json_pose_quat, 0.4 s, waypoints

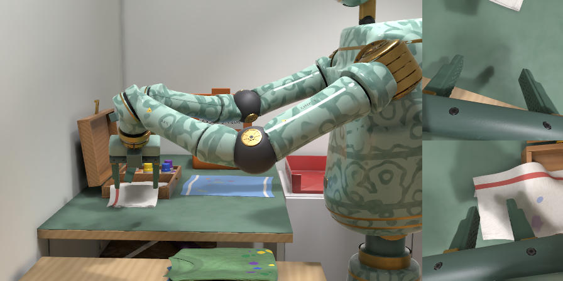R 652 -37 80, 34 -3 -94, 14 -99 8, 38. L 600 120 97, 8 -44 -89, -99 -15 -2, 77. Base. Camera 327 1415 399, 8 -99 -15, -100 -8 0
{"right": {"position": [0.652, -0.037, 0.080], "rotation": [0.028, 0.982, 0.077, 0.171], "gripper": 0.038}, "left": {"position": [0.600, 0.120, 0.097], "rotation": [0.145, 0.737, -0.636, 0.180], "gripper": 0.077}, "base": [0.000, 0.000, 0.000]}

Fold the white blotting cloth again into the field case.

{"right": {"position": [0.657, -0.021, 0.080], "rotation": [0.013, 0.982, 0.011, 0.186]}, "left": {"position": [0.600, 0.131, 0.099], "rotation": [0.150, 0.738, -0.633, 0.178]}}
